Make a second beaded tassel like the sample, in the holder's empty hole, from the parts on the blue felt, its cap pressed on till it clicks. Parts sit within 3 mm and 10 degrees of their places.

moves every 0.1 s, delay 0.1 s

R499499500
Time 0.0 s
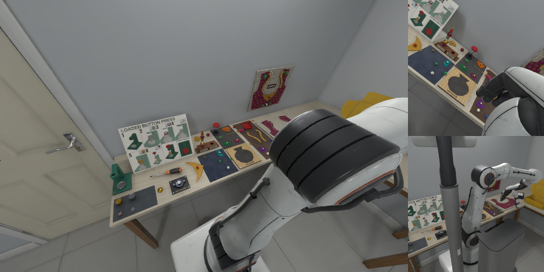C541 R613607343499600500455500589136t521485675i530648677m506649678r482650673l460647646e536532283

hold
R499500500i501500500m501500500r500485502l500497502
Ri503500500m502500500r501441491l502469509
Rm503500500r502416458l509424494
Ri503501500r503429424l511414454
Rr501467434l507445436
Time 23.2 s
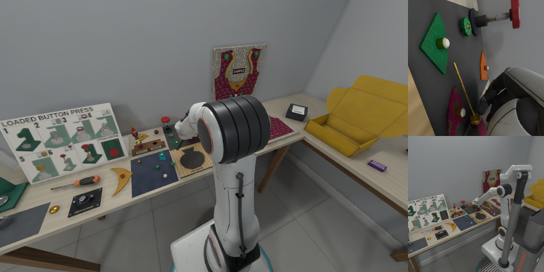C541 R488644427553574541442497582013t524542655i525591656m509562605r486557594l470556585e509533299

Rt501501500i501495500
Rt500502500i500495500
Rt500503500i500495500
Rt501500500i499500500
Rt501503498i501496498m500500498r500500499l500500499
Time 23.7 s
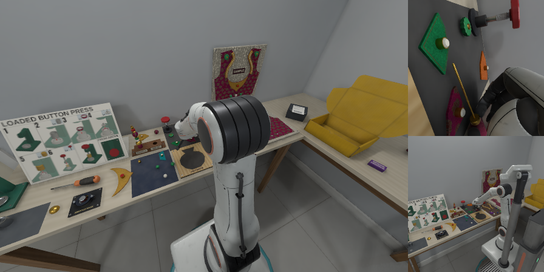C541 R488644427553574541442497582009t524544655i525586657m509562605r486557594l470556585e509533299

Rt502508497i502492496m500499495r500500496l500500496
Rt501505498i501494497l501500496
Rt501506499i501494498m500500495r500500496l501501496
R500495500m500500495r500500496l501501496
R500490500r500500496
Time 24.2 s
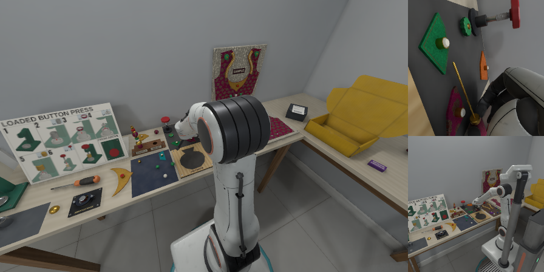C541 R488644427553574541442497582007t524545654i526585657m509561598r486557588l470556579e509533298

R500483500m500500496r500501496l500501497
R501479499m500500496r500501496l500501497
R501478499
R501481499m500501496r499501496l500501497
R500488500
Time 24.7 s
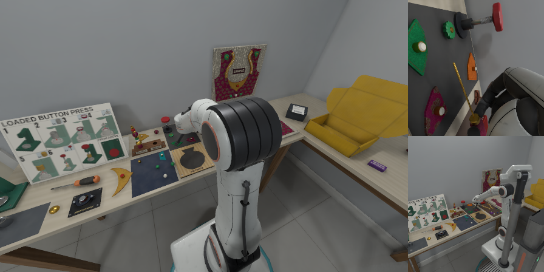C541 R488634427553574541442496582007t524545655i526585657m509561592r486558583l470558575e511532293

hold
Rm500502498r500502498l500501498
hold
R500499499
R495498496497501504500
R490496494493501509500
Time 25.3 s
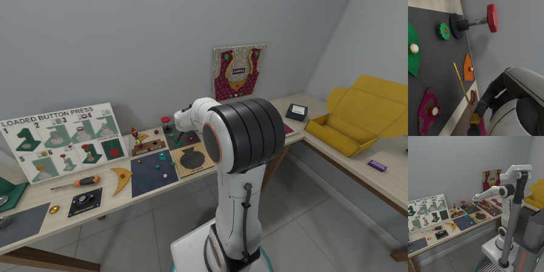C541 R488633427553575540443497582008t524545655i526585657m509564589r486560580l469559572e511531293

R487494493492500511500t501506498i501493497r499501500
R487495494492500512500t501508497i501492496
R486495494492501512500t501510496i502491495
R486495493491501513500t501511496i502489495
R486496492491501513500t501512495i502488494
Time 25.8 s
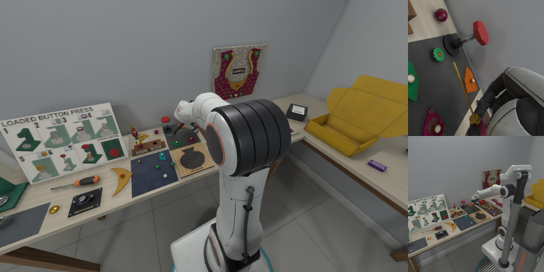C541 R479632422536589527444497583008t525545654i526585656m509564589r485561580l469559572e512531292

R486496493491501513500t501513495i502487494
R484496492490501515500
R482496491489501517500
R480496490488501518500
R477495489486501521500
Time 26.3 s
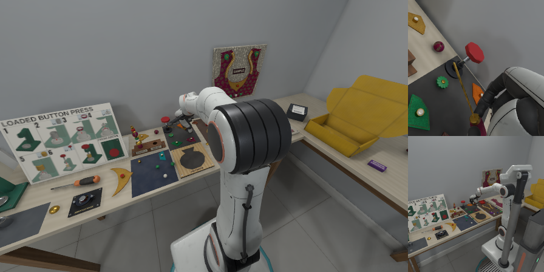C541 R468630417511599509446498584008t524545654i526584657m509564589r485561580l469559572e513531294

R474495487484502524500
R474496487484502524500
R474497487485502525500
R473498486485502525500
R474499486485502525500
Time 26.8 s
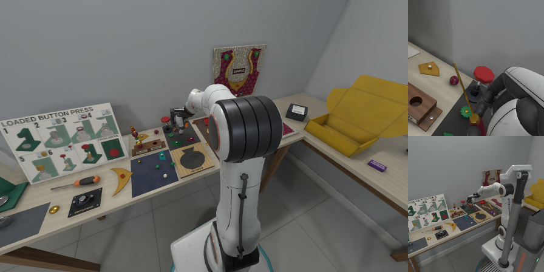C541 R451628409469593482449499586008t524545654i526584657m509564589r485561580l469559572e513533300

R475499486485502524500
R478499488487502521500
R484500490490501516500
R490501493493501511500
R496500496
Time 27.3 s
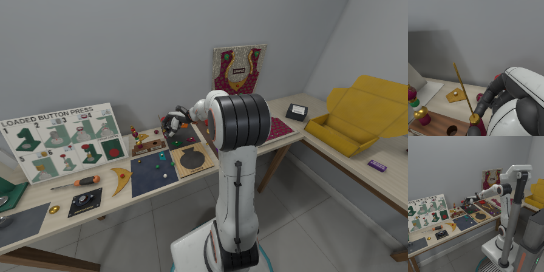C541 R438626402438570465452500588008t524545654i526584657m509564589r485561580l469559572e513536308

Rt501510496i501490495r500501499
Rt501505498i500494497m500500499
hold
hold
R488501494500500501500
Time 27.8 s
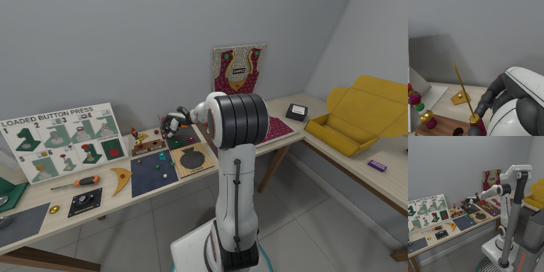C541 R437626402436568465452501588008t524545654i525584656m509564588r486561579l469559572e513536308

R476503488
R470504485t501507498m500500501
R473503487
R483505491t501508497i501493496
R493509495t501509497i502491496
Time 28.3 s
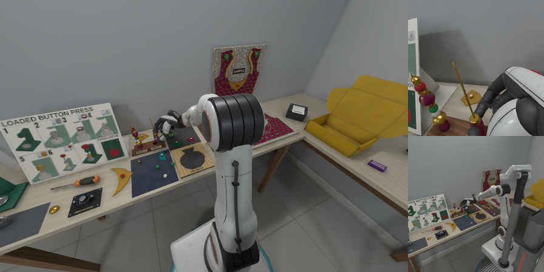C541 R424628396435567464452501588008t524545654i525584656m509564589r486561579l469559572e509535306

R498511498t501508497i502492496
R500511499t501506498i501495497m500500499
R501512499
R501511499
R501506500i501494498
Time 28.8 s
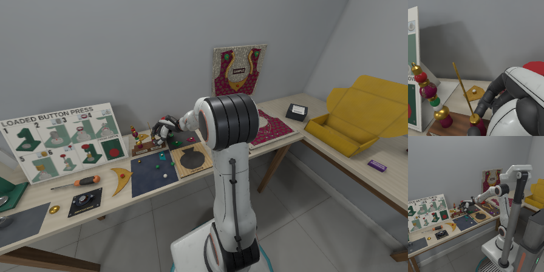C541 R423635395435567464452500588008t524545654i525585656m509564588r486561579l469559572e508537309

hold
hold
hold
Rt500503499i500497499
Rt500501500i500499500
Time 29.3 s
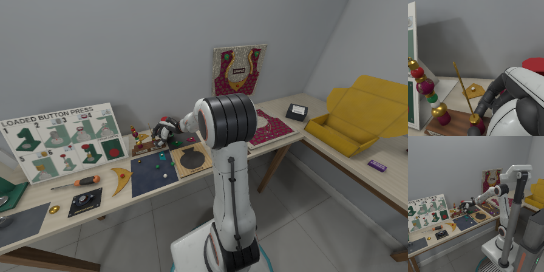C541 R423636395435567464452500588008t524545654i525585657m509564588r486561579l469559572e508537310

Rt500499500i500501500
Rt500498500i500502500
Rt500498499i500502499
Rt500497499i500503499
Rt500492500i499509499m500498506r500498505l501498505
Ri499510500m500497510
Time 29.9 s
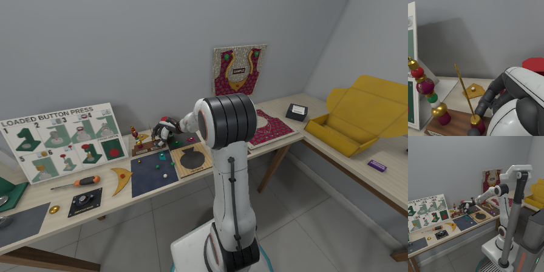C541 R423636395435567465452500588014t524541654i525589656m509564588r486561579l469559572e508537310

Rt500496501m500497511r500497510l501497508
Rm500500509r500499506l500499505
Rm500501507r500500505l500500504
Rr500500503l501500502
R505494502m500500503r500500503l501500502
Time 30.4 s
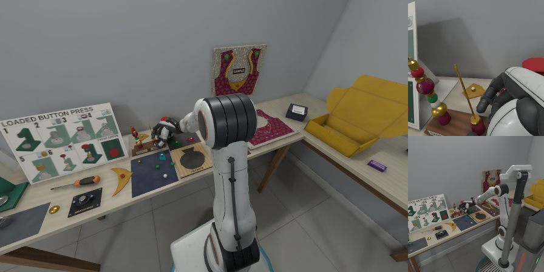C541 R423636395435567464452500588023t524536655i524598656m509562603r486558590l469557581e508537310

R514485506l501500502
R521472509r500499502l500500502
R522460509
R521456499r500499501l501499501
R519457482r500500501l501499501
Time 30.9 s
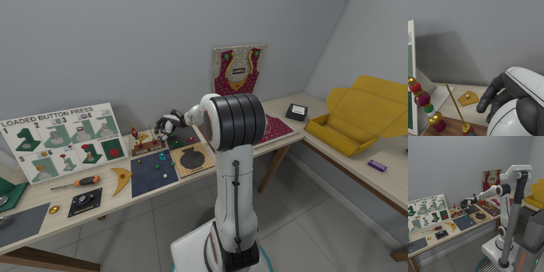C541 R432623399435567465453500588023t524536655i524598656m509561605r486557593l469556584e513534303

R515460468
R510465462501499499500
R499472459502497497500
R483480456504495494500
R469490457505494491500
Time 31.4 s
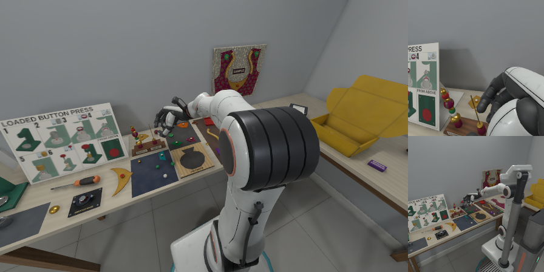C541 R436604382437570466452499588023t524536655i524598656m509561605r486557594l470555585e518530278

R461497460506494490500
R458502464506495490500
R458503465506495491500
R459502465507495491500
R458502464508495491500
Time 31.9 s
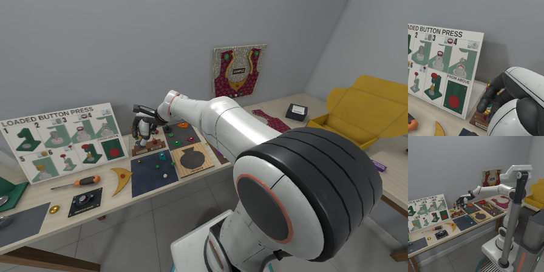C541 R415605361455584470443499582023t524536655i524598656m509561605r486557594l470555585e522530271

R458502465508495492500
R458503465507495492500
R458504464507495492500
R458503463508495492500
R459503464508495492500
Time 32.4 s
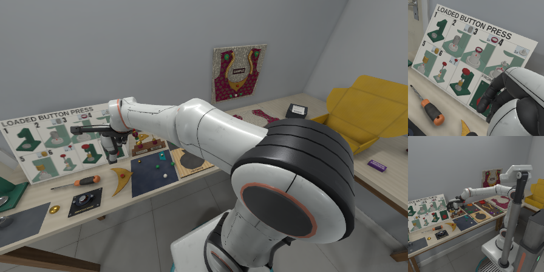C541 R393608342474594480435498576023t524536655i524598656m509561605r486557594l470555585e518530276

R458504464508495492500
R459504465508495493500
R460504464508495493500
R460506465508495493500
R459511466508496494500
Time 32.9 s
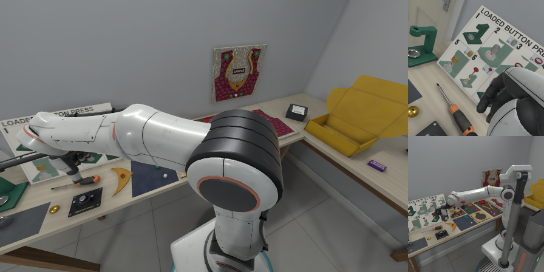C541 R371611323491599494428498570023t524536655i524598656m509561605r486557594l470555585e500531281

R461519471506497496500
R465529477503498498500
R471537483501498499500
R478541489
R486537494500500502500
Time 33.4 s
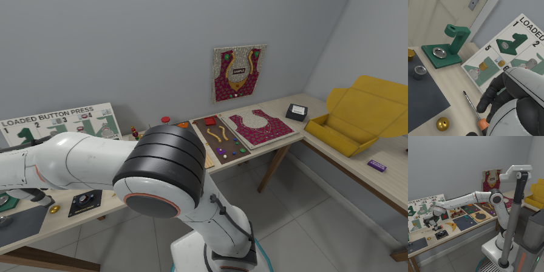C541 R352626310499600502425498566023t524536655i524598656m509561605r486557594l470555585e480538280

R494529498
R500518500
R502507501
hold
hold
